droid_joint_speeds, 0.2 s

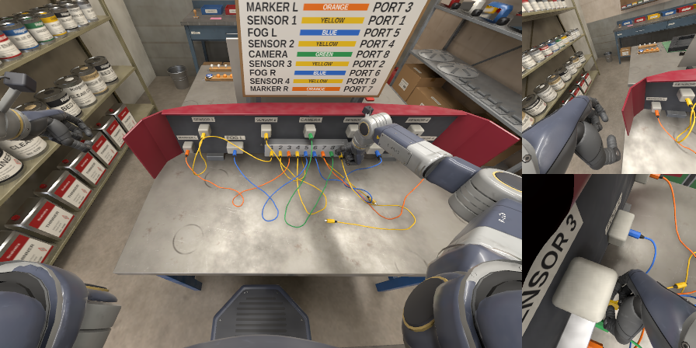R joints 45 78 -94 57 -107 65 -60, 644 -331 871, 37 53 -77, -3 -82 -57, 1, tips 13 35 106, 18 57 109, 6 45 63, -10 43 56, -22 41 51. L joints 84 73 -53 97 -109 85 -142, 471 446 1105, 19 -32 -93, -87 -50 0, 15, tips 18 -26 106, 17 -69 107, 6 -44 74, -10 -41 66, -22 -40 59. Torso joints 580. Base. Head 0 52. Camera 103 0 1434, 62 0 -79, 0 -100 0

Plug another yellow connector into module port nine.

[-0.03, 0.01, 0.01, -0.04, 0.01, 0.02, 0.00, 1.00, 0.000, 0.000, 0.000, 0.000, 0.000, 0.000, 0.000, 0.000, 0.000, 0.000, 0.000, 0.000, 0.000, 0.000, 0.000, 0.00, 0.00, 0.00, 0.00, 0.00, 0.00, 0.00, 0.84, 0.000, 0.000, 0.000, 0.000, 0.000, 0.000, 0.000, 0.000, 0.000, 0.000, 0.000, 0.000, 0.000, 0.000, 0.000, 0.000, 0.000, 0.000, 0.00, 0.00, 0.00]
